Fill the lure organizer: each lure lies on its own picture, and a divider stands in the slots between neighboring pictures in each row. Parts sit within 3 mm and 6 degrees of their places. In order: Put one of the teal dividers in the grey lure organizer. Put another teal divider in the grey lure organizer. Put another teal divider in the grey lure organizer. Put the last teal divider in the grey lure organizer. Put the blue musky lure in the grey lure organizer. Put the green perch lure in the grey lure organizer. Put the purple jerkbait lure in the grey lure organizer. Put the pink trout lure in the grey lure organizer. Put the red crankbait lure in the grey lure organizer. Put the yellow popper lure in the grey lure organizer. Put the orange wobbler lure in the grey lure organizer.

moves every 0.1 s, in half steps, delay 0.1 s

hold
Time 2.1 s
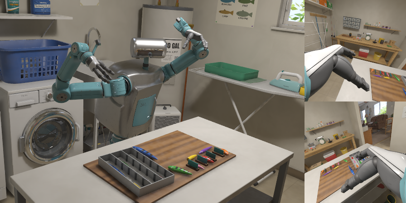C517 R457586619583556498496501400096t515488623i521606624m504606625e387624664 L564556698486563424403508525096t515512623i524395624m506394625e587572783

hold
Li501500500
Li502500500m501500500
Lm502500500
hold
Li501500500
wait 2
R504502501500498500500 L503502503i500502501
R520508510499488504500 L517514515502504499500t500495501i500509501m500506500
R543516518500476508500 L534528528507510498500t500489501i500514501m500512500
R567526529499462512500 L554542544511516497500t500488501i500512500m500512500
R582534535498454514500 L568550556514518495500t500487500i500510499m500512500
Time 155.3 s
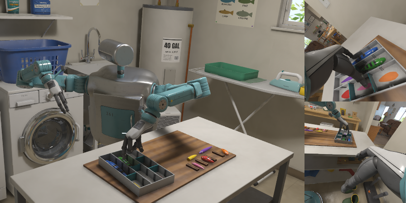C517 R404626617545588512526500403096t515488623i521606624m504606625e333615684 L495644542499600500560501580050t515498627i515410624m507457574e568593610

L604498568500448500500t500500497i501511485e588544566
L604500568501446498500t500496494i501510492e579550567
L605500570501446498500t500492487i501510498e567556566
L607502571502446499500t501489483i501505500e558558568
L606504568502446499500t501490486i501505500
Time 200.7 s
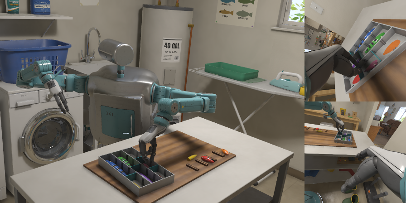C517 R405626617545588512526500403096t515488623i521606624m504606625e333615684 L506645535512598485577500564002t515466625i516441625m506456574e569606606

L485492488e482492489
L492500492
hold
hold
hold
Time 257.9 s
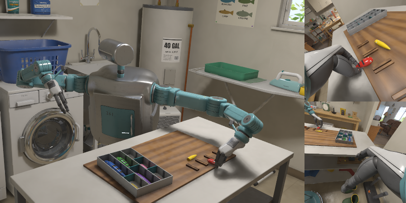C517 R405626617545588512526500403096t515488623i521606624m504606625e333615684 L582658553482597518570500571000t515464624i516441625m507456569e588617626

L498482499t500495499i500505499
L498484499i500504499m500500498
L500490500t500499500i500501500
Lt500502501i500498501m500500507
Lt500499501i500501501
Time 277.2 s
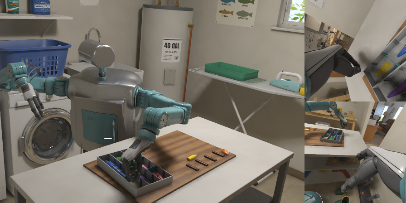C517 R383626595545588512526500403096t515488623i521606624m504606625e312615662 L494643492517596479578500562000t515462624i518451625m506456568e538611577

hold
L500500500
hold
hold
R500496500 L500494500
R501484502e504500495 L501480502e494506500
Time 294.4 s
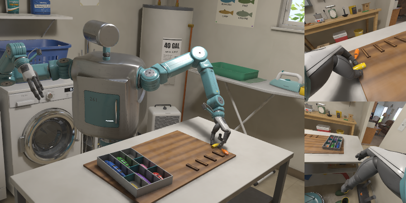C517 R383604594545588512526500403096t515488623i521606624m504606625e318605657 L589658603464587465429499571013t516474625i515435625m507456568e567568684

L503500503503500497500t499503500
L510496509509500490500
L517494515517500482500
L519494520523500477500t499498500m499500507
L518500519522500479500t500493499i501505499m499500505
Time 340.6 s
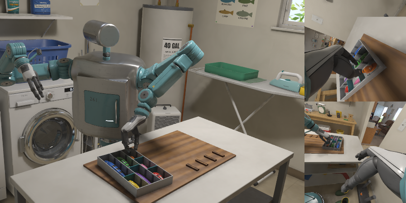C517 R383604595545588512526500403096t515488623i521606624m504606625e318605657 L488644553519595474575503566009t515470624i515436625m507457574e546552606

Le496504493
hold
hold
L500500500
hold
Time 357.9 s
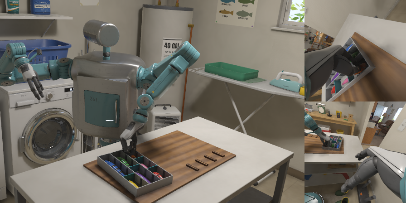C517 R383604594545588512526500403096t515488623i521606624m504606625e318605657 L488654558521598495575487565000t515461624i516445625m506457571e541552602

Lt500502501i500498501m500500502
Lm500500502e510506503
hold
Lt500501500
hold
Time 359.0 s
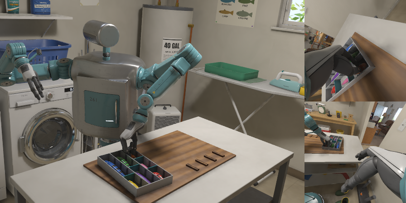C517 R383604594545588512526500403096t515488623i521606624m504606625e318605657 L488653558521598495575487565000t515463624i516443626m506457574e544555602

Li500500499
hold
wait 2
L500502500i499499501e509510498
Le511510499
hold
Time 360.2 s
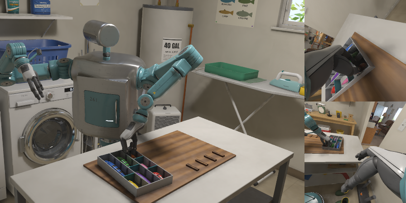C517 R383604594545588512526500403096t515488623i521606624m504606625e318605657 L488654558520598494575489565000t515463624i516444625m506457574e547557602

Li499499501
Lt500501500
hold
Li500501499
hold
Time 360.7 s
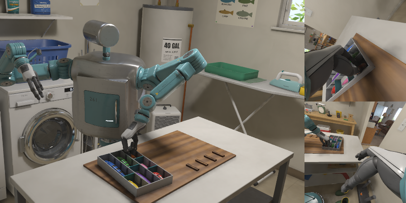C517 R383604594545588512526500403096t515488623i521606624m504606625e318605657 L489654558516598491575493565000t515463624i516443626m506457574e551560604

hold
L498502501492500508500
L498500501486500515500
L500494500488500513500
L498488499
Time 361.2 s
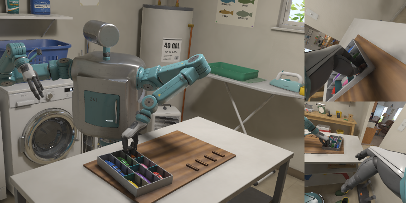C517 R383604594545588512526500403096t515488623i521606624m504606625e318605657 L488653558509598484576504565000t515464624i516443625m506457574e558567606

L498474499
L499462496501500498500
L499462481499502496500t500499500
L499470465496506491500
L498480460497508489500
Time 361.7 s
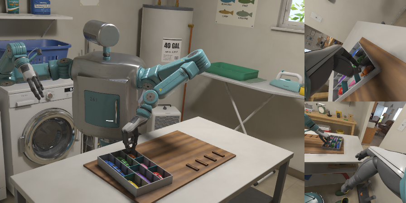C517 R383604594545588512526500403096t515488623i521606624m504606625e318605657 L488645553513598482577501563000t515463624i516443625m506457574e553558608

L499488466496506491500
L499494481
hold
hold
hold
L502508517507500498500t500498500i500501500e499498502
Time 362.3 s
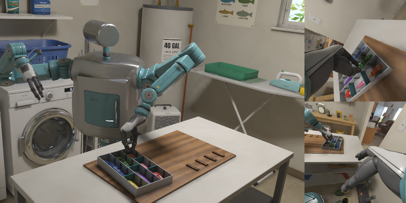C517 R383604594545588512526500403096t515488623i521606624m504606625e318605657 L488644550515597481579500562000t515463624i516443625m506457574e548554606

L503518534513500497500t501494498i501505498m500500498e502502501
L502526538515500498500t500501500i500500501m500499500e509514496
L501530534513500497500t500502500m500500501e508518492
L501532521m500500501
L500528506
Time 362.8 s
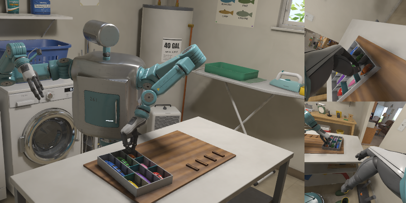C517 R383604594545588512526500403096t515488623i521606624m504606625e318605657 L488649558518598491579492561000t515462624i516444626m506456574e550557605

L500520500i500500499
L500514500
L500508500
hold
hold
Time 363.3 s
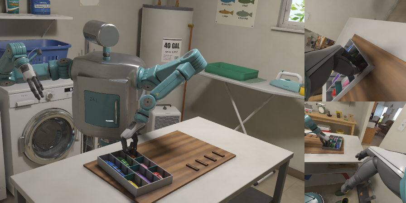C517 R383604594545588512526500403096t515488623i521606624m504606625e318605657 L488654558518598491579492561000t515463624i516444625m506456574e550560603

Lt500498500i500502500
Lt500494498i501506498m500500498
L500502500t501491497i502509497m500500497
Lt500495498i501505498m500500497
Lt500497499i500503499m500500497
Lm500500497
Lm500500497
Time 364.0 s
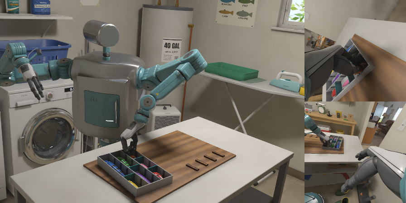C517 R383604594545588512526500403096t515488623i521606624m504606625e318605657 L488654558517598491579492561000t515459623i517447624m506456570e551560603

Lm500500497
Lm500500497
Lm500500497
hold
Lm500499498
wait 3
L500504500
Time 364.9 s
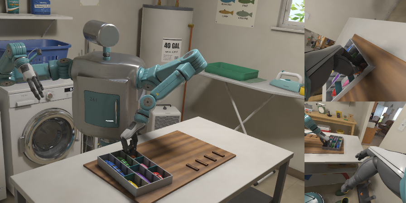C517 R383604595545588512526500403096t515488623i521606624m504606625e318605657 L488654558518598491579492561000t515459623i517447624m506455565e551560603

Li500502499
hold
Lm500501500
Li501503499
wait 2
L500502500496500505500i500503499m500500501
L498498499493500511500
L498494501
L500488500
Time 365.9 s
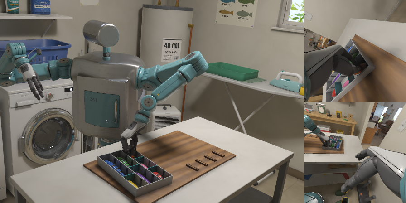C517 R383604594545588512526500403096t515488623i521606624m504606625e318605657 L488653558513598488579497562000t515459623i517447624m507456566e554564605

L498474499t501496499i501504499m500500499
L499462496
L501466490496500499500t500504501i499496501m500500501
L501484490m500501508
Lt500503501i499497501m500501506
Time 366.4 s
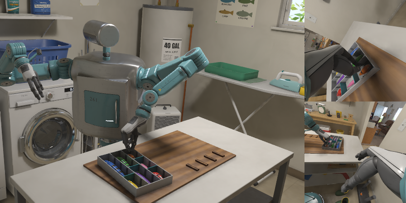C517 R383604595545588512526500403096t515488623i521606624m504606625e318605657 L488646557513598486579498561000t515461624i516445625m507456567e553558607

hold
L500500500m500500502
L501494490498500499500m500500502
L500488477494500498500
L500486471492500498500m500499502
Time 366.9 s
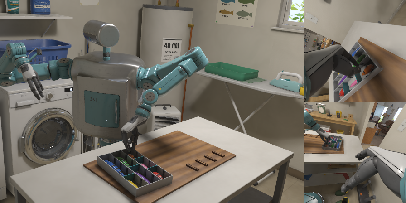C517 R383604594545588512526500403096t515488623i521606624m504606625e318605657 L488645554514598484579499561000t515462624i516444626m507457573e552557607

L500488471493500496500
L501494480
hold
L501500498
hold
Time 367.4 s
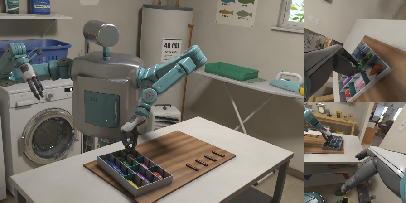C517 R383604594545588512526500403096t515488623i521606624m504606625e318605657 L488644550516597481579499562000t515462624i516444626m507456574e550556606

hold
L506502502502512501500t500497500i501504500
L511502499505524504500t500496500i501505500e486478506
L512500495505528504500t500496500i501505500e505500505
L508500492503526503500t500499500
L510502494505526504500t500495499i500506498m500500499
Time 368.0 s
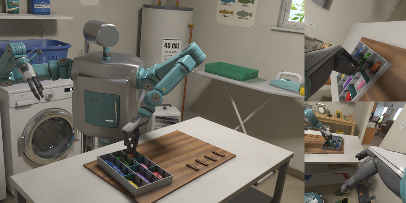C517 R383604595545588512526500403096t515488623i521606624m504606625e318605657 L490644549511598482587499549000t515460625i517447626m507456574e552557607

L511502497505528504500t501490497i502511496m500500497
L516504496508536502500t500493498i501507498
L521504493510548501500t501496499i501504499m500500497
L523504492514556502500t500496499m500500497
L521504491514560502500m500500497
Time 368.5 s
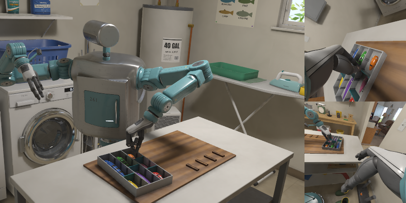C517 R383604594545588512526500403096t515488623i521606624m504606625e318605657 L493645548504599487599499517000t515459625i517448626m507456571e561576605

L519504491512560501500t500496498
L517504490513560499500
L517504490513560497500
L519504493514558495500
L519504493512558493500
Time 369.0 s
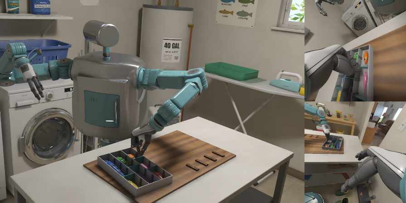C517 R383604594545588512526500403096t515488623i521606624m504606625e318605657 L498646546500600499593500463000t515460624i517449626m507456568e550580593

L517504492510556492500
L515504492508550492500i500503499
L514502494506544491500t500496499
L511502497506534493500
L507502498504524495500
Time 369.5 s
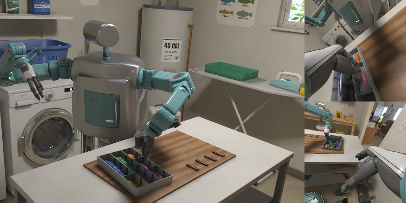C517 R383604594545588512526500403096t515488623i521606624m504606625e318605657 L503646544507600506567500426000t515460624i517449625m507456568e535583584

L505502497503514497500i501502499
hold
L500500500501500498500t501497499i501501500
Lt500497499i500498500m500500502
L500500500t500497499m500500503
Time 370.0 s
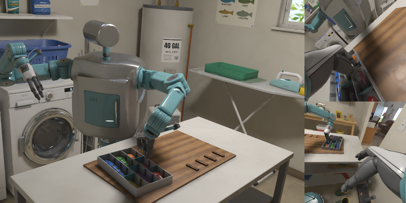C517 R383604594545588512526500403096t515488623i521606624m504606625e318605657 L503646544510599508561500421000t515461625i518450625m507456568e532583583

Lt500495498i500502499m500500502
Lt500496499i500500499
Lt500497499i500499500
hold
Lm500500501
hold
hold
hold
Li500498500
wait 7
Lt500497498i500498500
hold
hold
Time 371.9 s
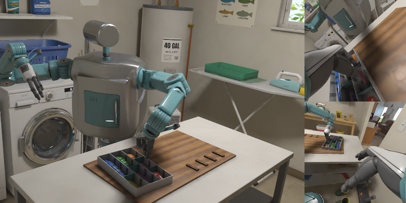C517 R383604594545588512526500403096t515488623i521606624m504606625e318605657 L503647544510599507561500421000t514462624i518450625m507456572e532583583

Lt500496499i500499500m500500499
L500506500m500500498
L498518499m500500497
L498528499i500499500
L498528499
L500524500
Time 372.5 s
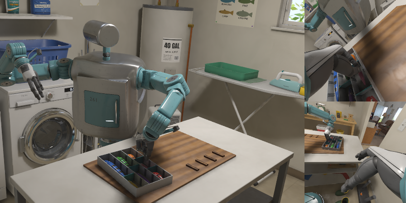C517 R383604594545588512526500403096t515488623i521606624m504606625e318605657 L503651544510599508561500421000t514462624i518451625m507456569e532586582

L500518500
L500514500
L500512500
L498510499
L497506497i500498500
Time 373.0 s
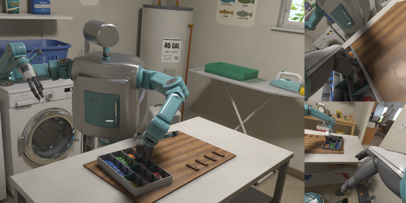C517 R383604594545588512526500403096t515488623i521606624m504606625e318605657 L503655544510599507561500421000t514462624i518451625m507456569e531588582

L497502497t500496498i500498500
L497500497i500498500e490494497
L497496497i500498500
L498488499i500498500
L501482502i500498500
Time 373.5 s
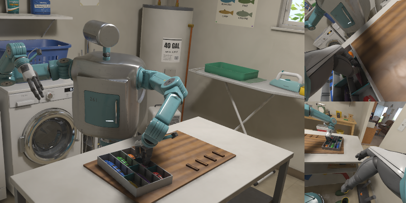C517 R383604594545588512526500403096t515488623i521606624m504606625e318605657 L502654543510599507561500421000t514462623i518451625m507456569e529587581

L502470501i500498500
L501460498500498500500i500498500
L501458498498490501500i500498500
L501464496497478503500t500497499i500498500
L501480490495460505500i500498500
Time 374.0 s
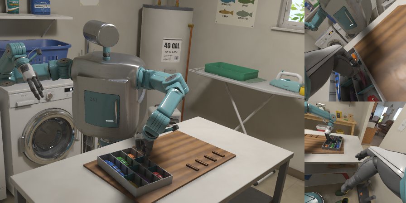C517 R383604594545588512526500403096t515488623i521606624m504606625e318605657 L502646543509599507565499424000t514462623i518451625m507456569e533582583

L500492485494446507500i500498500
L502498486492442506500i500498500
L502498486490442506500i500498500
L502498486490440506500i500498500
L500500485491440504500i500498500
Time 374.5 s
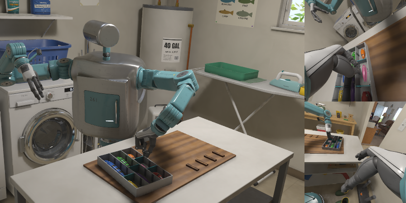C517 R383604594545588512526500403096t515488623i521606624m504606625e318605657 L502644539502600502593499463000t514462623i518451625m507456569e547580591

L499500487489442501500i500498500
L499498487489442501500i500498500
L500498485489442501500i500498500e535482539
L498498485490442499500i500498500e524474534
L497498487490442497500i500498500e513464528
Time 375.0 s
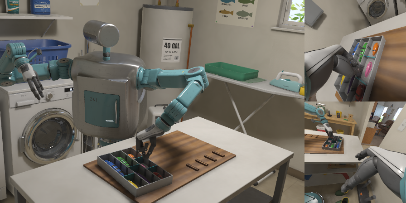C517 R383604594545588512526500403096t515488623i521606624m504606625e318605657 L502644535503600493598499522000t514462623i518451625m507456569e557575601

L497498487490446497500i500498500
L497498487490452497500i500498500
L496500491494462498500i500498500
L498500493496472499500i500498500
L499500496497482497500i500498500
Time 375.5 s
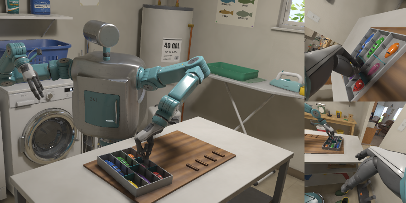C517 R383604595545588512526500403096t515488623i521606624m504606625e318605657 L502644532508599489583500556000t514462623i519451625m507456569e554564604

L501498498499490498500i500498500
Li500498500
Li500498500
Li500498500
L500500500500502500500i500498500
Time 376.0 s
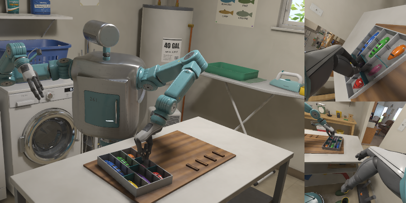C517 R383604594545588512526500403096t515488623i521606624m504606625e318605657 L502644532510599488579499561000t514462623i519451625m507456569e551561603

L499502502498510499500i500498500
L496502505496522499500i500498500
L495506509495536496500i500498500
L494506513493548496500i500498500
L496506515493556496500
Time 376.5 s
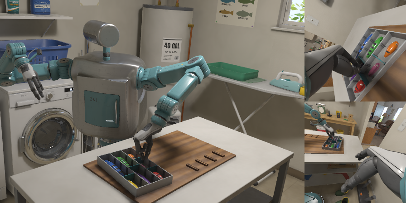C517 R383604594545588512526500403096t515488623i521606624m504606625e318605657 L501645534508598481594499535000t514462623i519451625m507456569e557570604

L494504515490558497500
L494506515490558499500
L493506517490558499500t500496499
L494506515489558501500
L496506514491556502500
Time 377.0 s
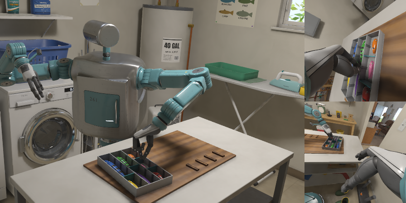C517 R383604594545588512526500403096t515488623i521606624m504606625e318605657 L499646537497596472599500488000t514462623i519451625m507456569e560580603

L497506512491550502500
L495504509493544502500
L496504507496534501500
L496502505496524501500
L499500504498512501500
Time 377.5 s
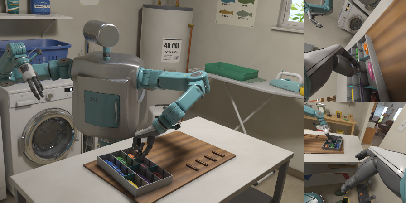C517 R383604594545588512526500403096t515488623i521606624m504606625e318605657 L497647539485594470589500454000t514462623i519451625m507456569e558583600

hold
L500502500500500500500
Lt500497499
hold
L500504500i500498500
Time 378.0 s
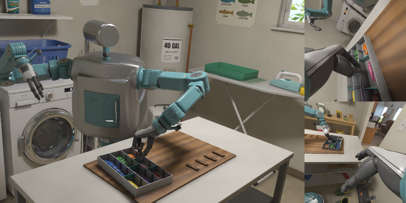C517 R383604594545588512526500403096t515488623i521606624m504606625e318605657 L497647540484594470588500452000t514462623i519451625m507456569e558583599

L500516500i500498500
L502526501
L502528501
L500522500
L501516498
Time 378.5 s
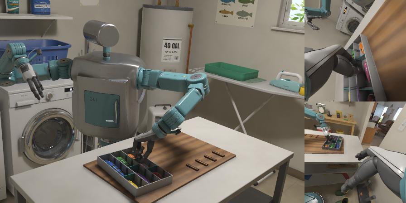C517 R383604594545588512526500403096t515488623i521606624m504606625e318605657 L497652540484594470588500452000t514462623i519451625m507456569e557585599

L501514498
L500514500
L499510502
L501504502
L504502501
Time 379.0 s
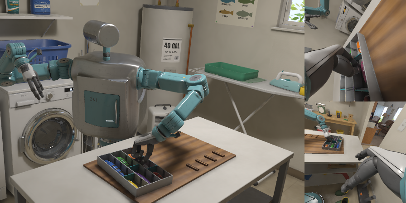C517 R383604594545588512526500403096t515488623i521606624m504606625e318605657 L497655540484594470588500452000t514462623i519451625m507456569e557586598

L504500501
hold
L501500502
hold
hold
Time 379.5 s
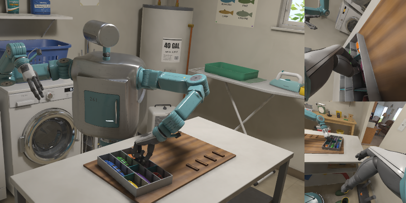C517 R383604594545588512526500403096t515488623i521606624m504606625e318605657 L498655540484594470588500452000t514462623i519451625m507456569e558586599

hold
L501494496
L502490494
L506492491
L509496488
L512498485
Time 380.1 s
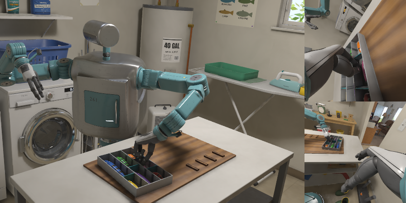C517 R383604594545588512526500403096t515488623i521606624m504606625e318605657 L499654539484594470588500452000t514462623i519451625m507456569e557586598

L512500485
L510502486
L508504486
L505506489
L504508495
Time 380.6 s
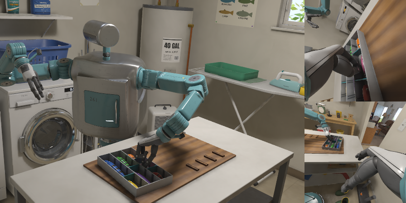C517 R383604594545588512526500403096t515488623i521606624m504606625e318605657 L502654535484594470588500452000t514462623i519451625m507456569e555587596

hold
L502502501
L501502502
L501500502
L502494501
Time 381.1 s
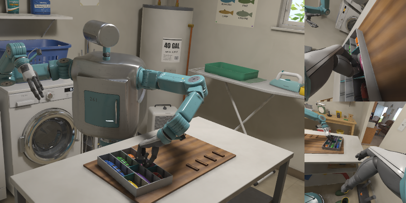C517 R383604594545588512526500403096t515488623i521606624m504606625e318605657 L502655535484594470588500452000t514462623i519451625m507456569e555587597

L500486500
L498474499
L498464499
L499458498502492499500
L499460498502480499500
